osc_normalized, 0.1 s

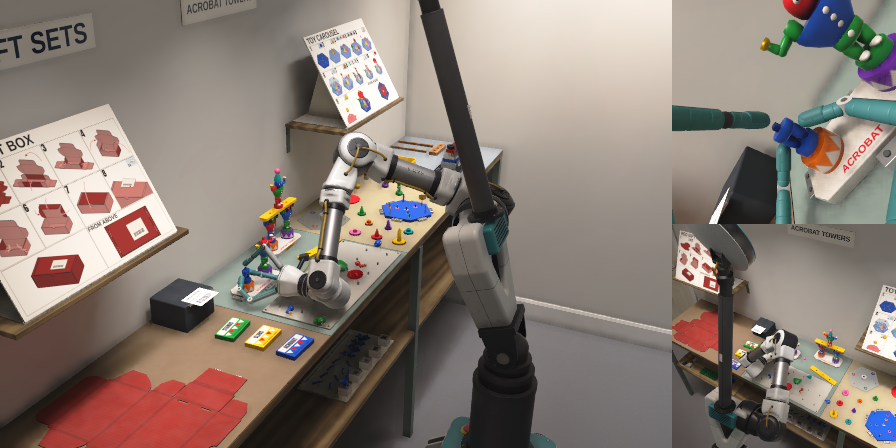R 724 93 59, 100 -9 -3, -3 0 -100, 31, tips 0 -22 167, 19 11 167, -19 11 167. Camera -228 1682 1002, 35 -84 -40, -92 -39 0

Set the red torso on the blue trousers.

[-0.041, 0.000, 0.013, -0.011, 0.012, 0.001, 0.56, 0.000, -0.019, 0.000, 0.015, 0.009, 0.000, -0.015, 0.009, 0.000]
